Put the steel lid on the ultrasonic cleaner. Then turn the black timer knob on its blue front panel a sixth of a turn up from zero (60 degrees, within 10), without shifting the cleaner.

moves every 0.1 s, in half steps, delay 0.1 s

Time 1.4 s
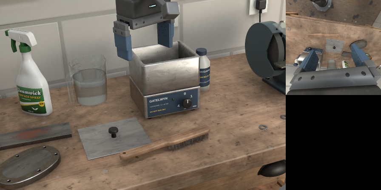C527 R500572434500600500421500438094

hold
R497506505
R492514511500502500500
R484528526500506500500
R474546543500510500500
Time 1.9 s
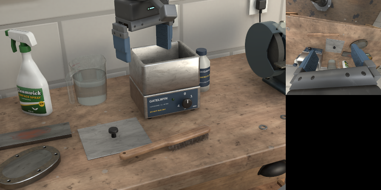C527 R498575436500600500420500440094

R467560557500512500500
R462568564500512500500
R462572567500512500500
R461572568500512500460
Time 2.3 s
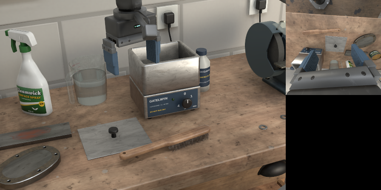C527 R490588449500600499415500447094

R460572567502514501460
R460574567502514501460
R462576564500514500500
R463578562500512500460
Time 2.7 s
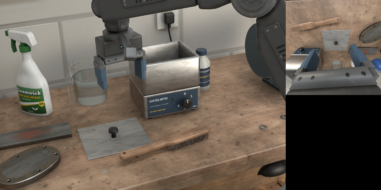C527 R482604463500600500410500456080

R467582557502512501500
R467586553502512501500
R473588545500512500500
R480588532500510500500
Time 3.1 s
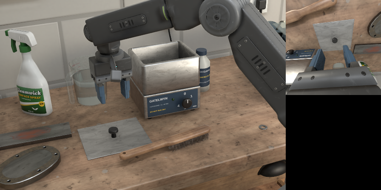C527 R475622474500600500407500464049

R488580521502508501500
R495568511502506501500
R498548503500504500500
R500532500500504500500
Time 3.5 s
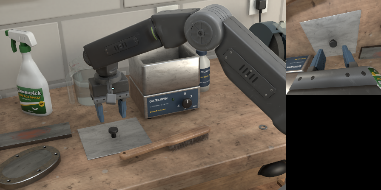C527 R474637477500600500405500468049

R500516500
hold
hold
R500500500500500500494
R501510498
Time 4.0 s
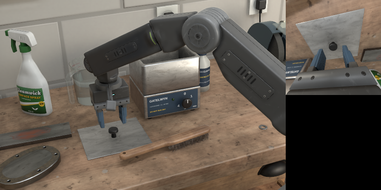C527 R474639477500600500405500469049

R501524498
R501538498
R501544498500500500496
R501536498
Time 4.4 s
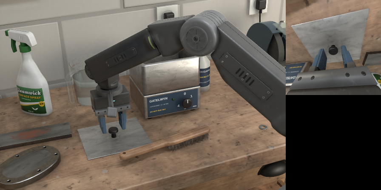C527 R474646477500600500405500469039

R498524499
hold
R500502500
hold
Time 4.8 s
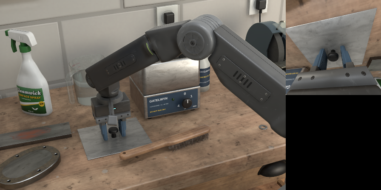C527 R474649477500600500405500469039

R500500500500500500494
hold
R500500500
hold
R500500500500500500494
hold
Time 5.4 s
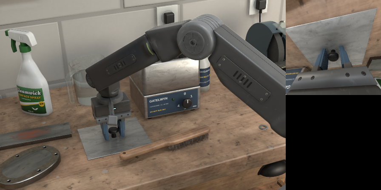C527 R474649477500600500405500469029

R500500500500500500494
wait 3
R500500500500500500494
hold
hold
R500488500
